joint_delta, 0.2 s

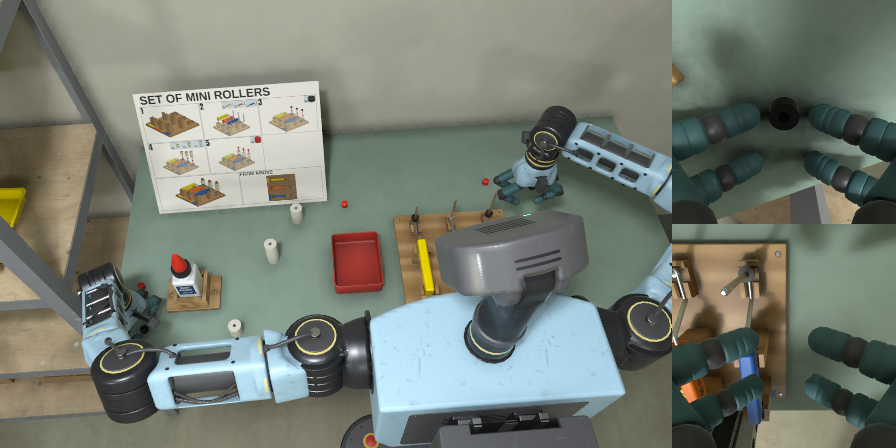R joints 93 54 -92 105 -88 90 -39, 468 -221 987, 0 0 -100, 0 -100 0, 28, tips 19 -22 109, 19 22 109, -19 22 109, -19 -22 109. L joints 77 99 -106 78 99 -62 -53, 295 642 832, 0 0 -100, -86 50 0, 27, tips 19 22 108, 19 -22 109, -19 -22 109, -19 22 108. Torso joints 708. Base. Camera -213 211 1992, 54 -2 -84, -7 -100 -2

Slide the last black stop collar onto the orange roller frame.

R500498500499500501500501t500500500i500500500m500500500r500500500 L499498498498502502499496t500496501i500504501m500504501r500496501 B500500500
